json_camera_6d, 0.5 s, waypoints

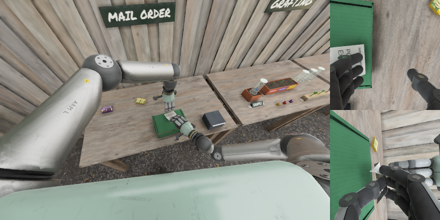R 59 63 719, -63 -49 60, -6 -74 -67, 0, tips 0 -7 144, 23 0 145, 0 7 146, -23 3 145. L 11 -47 777, -6 42 91, -30 -87 39, 76, tips 0 48 145, 23 -45 146, 0 -46 147, -23 -45 147. Base. Head -6 55. Camera 776, 0 -57 -82
{"right": {"position": [0.059, 0.063, 0.719], "rotation": [-0.772, 0.462, -0.436, -0.060, -0.736, -0.674], "gripper": 0.000, "thumb": [0.000, -0.007, 0.144], "index": [0.023, 0.000, 0.145], "middle": [0.000, 0.007, 0.146], "ring": [-0.023, 0.003, 0.145]}, "left": {"position": [0.011, -0.047, 0.777], "rotation": [-0.953, 0.248, -0.176, -0.299, -0.873, 0.386], "gripper": 0.076, "thumb": [0.000, 0.048, 0.145], "index": [0.023, -0.045, 0.146], "middle": [0.000, -0.046, 0.147], "ring": [-0.023, -0.045, 0.147]}, "base": [0.000, 0.000, 0.000], "head": [-0.104, 0.957]}

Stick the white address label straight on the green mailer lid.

{"right": {"position": [0.056, 0.087, 0.743], "rotation": [-0.780, 0.413, -0.469, -0.111, -0.830, -0.547], "gripper": 0.000, "thumb": [0.000, -0.001, 0.141], "index": [0.023, 0.000, 0.144], "middle": [0.000, -0.001, 0.143], "ring": [-0.023, 0.003, 0.145]}, "left": {"position": [0.012, -0.047, 0.776], "rotation": [-0.953, 0.248, -0.176, -0.298, -0.873, 0.386], "gripper": 0.077, "thumb": [0.000, 0.049, 0.145], "index": [0.023, -0.045, 0.146], "middle": [0.000, -0.045, 0.147], "ring": [-0.023, -0.045, 0.147]}, "base": [0.000, 0.000, 0.000], "head": [-0.104, 0.957]}
